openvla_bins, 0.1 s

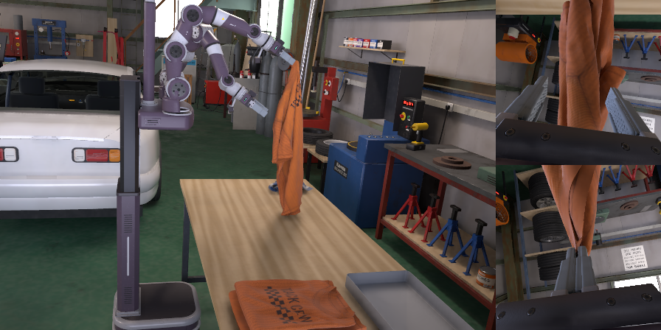R 198 -472 2094, 79 51 34, -22 -28 93, 3. L 77 -249 2156, 79 60 11, 7 -26 96, 84. Base. Camera 1654, 7 -96 -27

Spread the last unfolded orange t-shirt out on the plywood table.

128 128 128 128 128 128 14 134 132 130 128 128 128 228 128 128 128
